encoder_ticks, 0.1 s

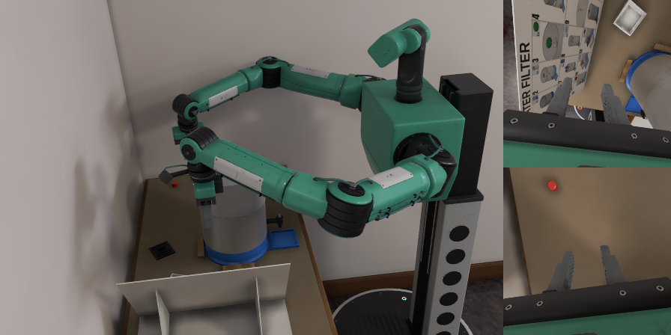R joints 99 34 -100 72 -91 93 -62, 727 -285 226, 2 -19 -98, -99 -17 1, 38. L joints 109 43 -94 81 -78 101 -139, 663 300 359, 0 0 -100, 5 -100 0, 42. Torso joints 638. Base. Camera 596 1415 1150, -4 -86 -51, -99 8 -6
3170,2430,912,2865,1008,3105,1340,38,3285,2540,982,2969,1158,3193,466,42,638,0,0,2048

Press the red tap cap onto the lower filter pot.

3127,2440,897,2812,958,3021,1121,38,3284,2540,982,2967,1158,3194,471,42,638,0,0,2048
